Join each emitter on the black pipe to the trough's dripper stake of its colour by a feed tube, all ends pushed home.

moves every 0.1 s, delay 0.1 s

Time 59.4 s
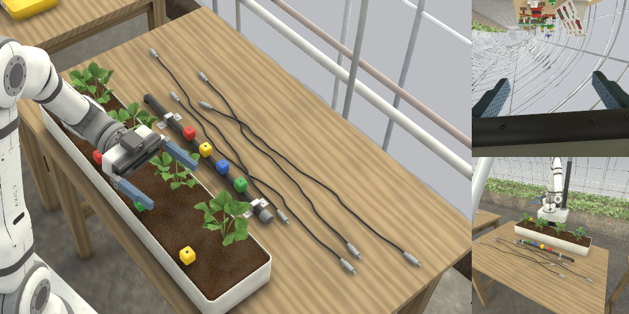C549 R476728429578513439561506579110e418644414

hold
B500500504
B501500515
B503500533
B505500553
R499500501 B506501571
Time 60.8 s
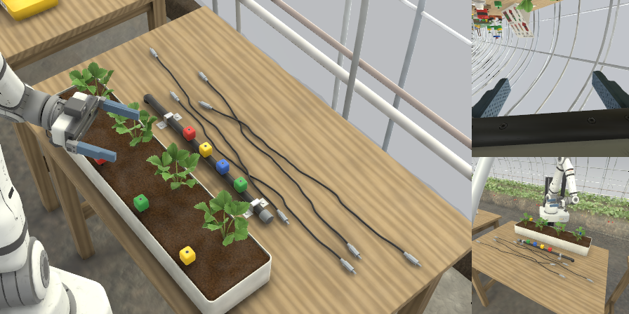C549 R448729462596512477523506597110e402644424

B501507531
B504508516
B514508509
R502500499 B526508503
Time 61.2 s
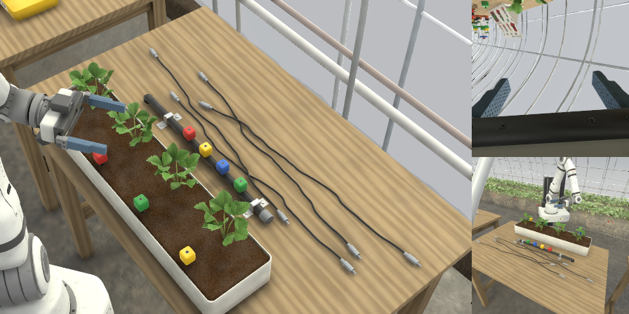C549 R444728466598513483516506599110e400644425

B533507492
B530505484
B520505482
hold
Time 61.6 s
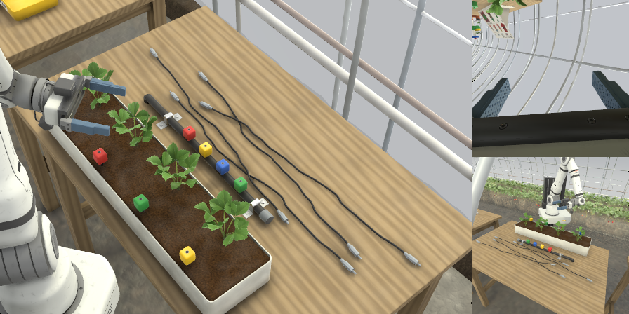C549 R445729478598513484515506599110e401644436

hold
hold
hold
hold
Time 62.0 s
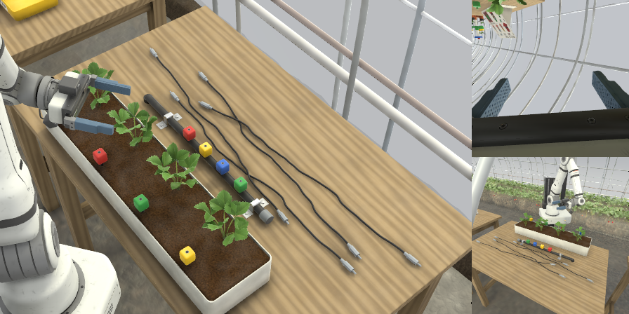C549 R447729477598513483517506598110e402644436

hold
hold
hold
R503502502503505502489 B500500500
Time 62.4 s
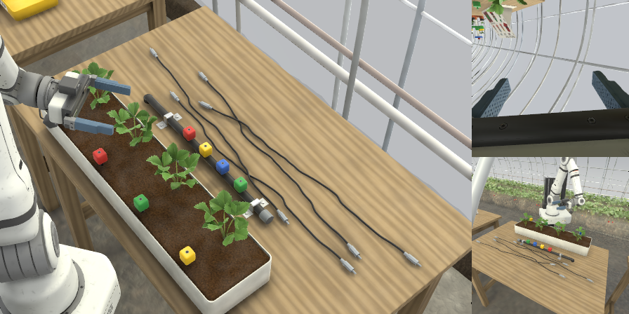C549 R447729477598513483517506598110e402644436

R507504504506511504481
R511508507509518506500
R514511510511522507477
R517513514513526507500
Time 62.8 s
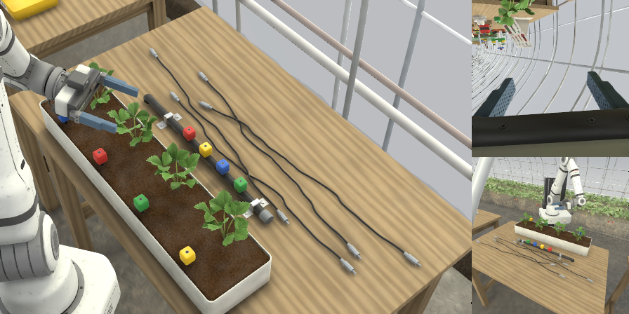C549 R450731480590523463538497592087e405646442

R519515515514527507488
R520517518514527506500
R521518519513528505494
R521518520513528504500
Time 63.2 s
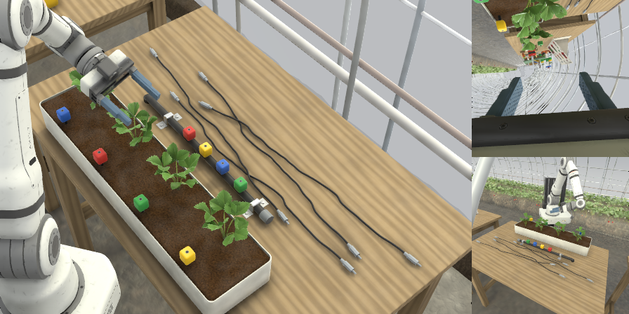C549 R458738487568539438572486568069e414652455

R521519521512528503494
R520520522512528502500
R520521523512529502494
R520521523512529502500
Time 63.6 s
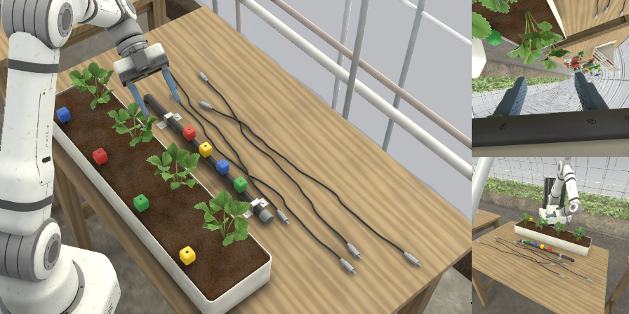C549 R467747496537553424593480531057e427662466

R519521523511529502494
R518521524510529501500
R518521525509530501494
R518521525508530501500
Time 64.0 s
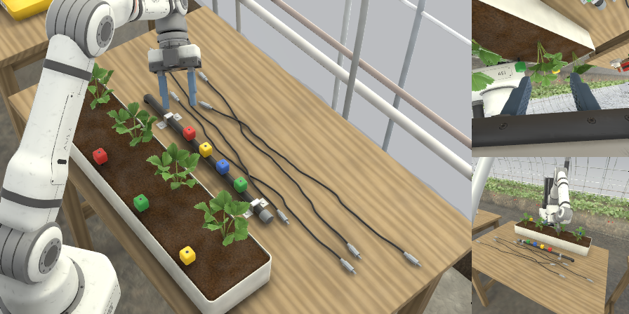C549 R474755506503565424597481487045e441674474

R518521524508530501494
R517522524508530501500
R517521525507531501495
R516521525506531501500
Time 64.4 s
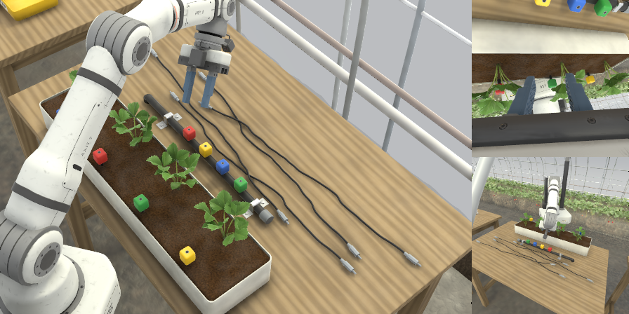C549 R482764517471572437582485445034e455688478

R515521525506531501494
R514521524505531502500
R514520524505531503496
R513521524504531503500
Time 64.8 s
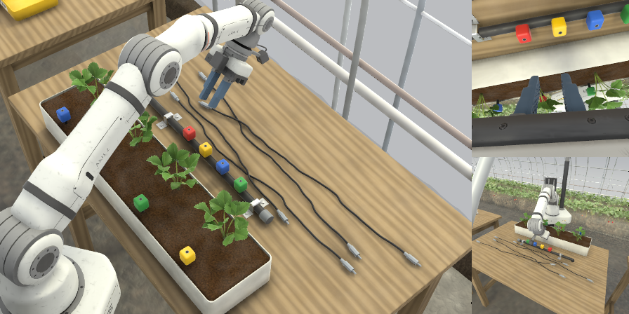C549 R488772527446574461551492414024e467702478

R512520523504531503500
R511519522504532504500
R511519522504532505500
R510519521503531505500
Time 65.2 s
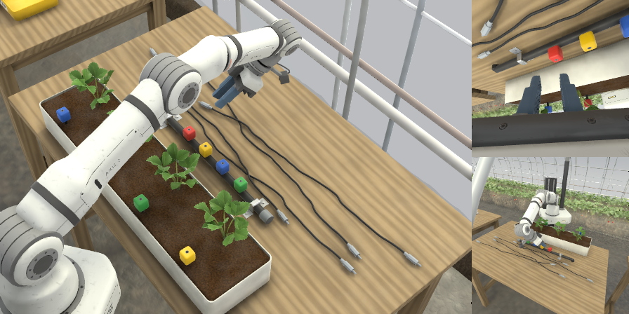C549 R493780536431572492509498400024e475709474

R508519520503531506500
R507517518504531507500
R506517516504530507500
R504516514503528507500
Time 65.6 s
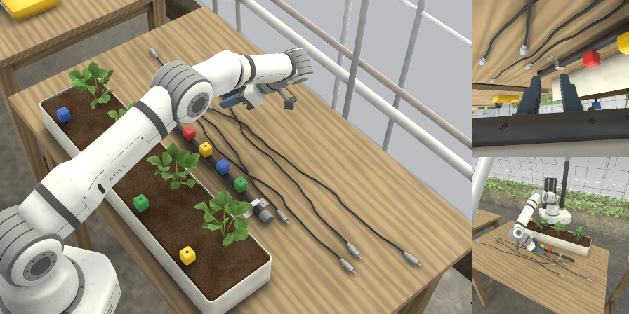C549 R496788544428564526467501406024e479708470

R502516512503526507500
R500515509503518505500
R498514506502511503500
R498510504
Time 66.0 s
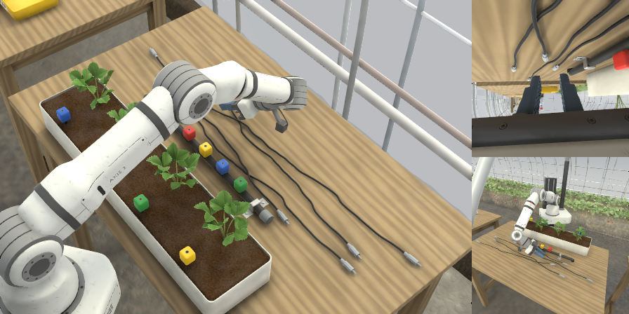C549 R497794548434558547442500418024e480706468

R499504501
hold
hold
R493502506
R486505512
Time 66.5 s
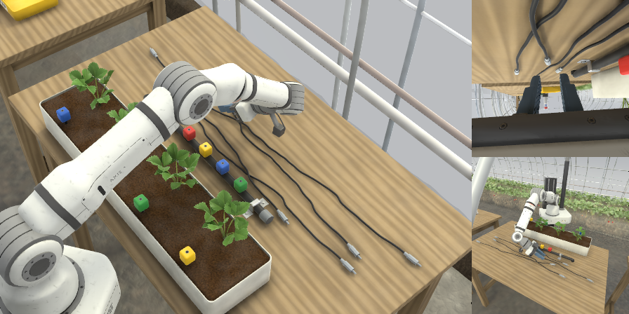C549 R496795549434558548441500419024e480707468

R478509518
R475512520500499501500
R476516519
R480520516500499500500
